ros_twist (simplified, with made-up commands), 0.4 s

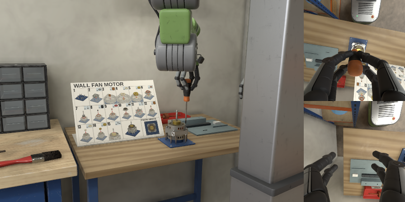R 380 -508 206, 0 1 -100, 5 100 1, 90, tips 18 -53 146, 18 53 147, -18 53 147, -18 -53 147. L 462 -164 261, -1 0 -100, -1 100 0, 7, tips 19 12 146, 18 -11 146, -18 -10 145, -18 12 145. Base. Camera -458 600 423, 83 -52 -19, -53 -85 1

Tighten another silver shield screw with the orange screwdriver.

right_twist: {linear: {x: 0.000, y: 0.000, z: 0.000}, angular: {x: 0.00, y: 0.00, z: 0.00}}
right_gripper: {position: 0.091}
right_thumb: {thumb_x: 0.000, thumb_y: 0.000, thumb_z: 0.000}
right_index: {index_x: 0.000, index_y: 0.000, index_z: 0.000}
right_middle: {middle_x: 0.000, middle_y: 0.000, middle_z: 0.000}
right_ring: {ring_x: 0.000, ring_y: 0.000, ring_z: 0.000}
left_twist: {linear: {x: 0.000, y: -0.010, z: -0.020}, angular: {x: 0.01, y: -0.01, z: 1.92}}
left_gripper: {position: 0.000}
left_thumb: {thumb_x: 0.000, thumb_y: 0.000, thumb_z: 0.000}
left_index: {index_x: 0.000, index_y: 0.000, index_z: 0.000}
left_middle: {middle_x: 0.000, middle_y: 0.000, middle_z: 0.000}
left_ring: {ring_x: 0.000, ring_y: 0.000, ring_z: 0.000}
cmd_vel: {linear: {x: 0.000, y: 0.000}, angular: {z: 0.000}}
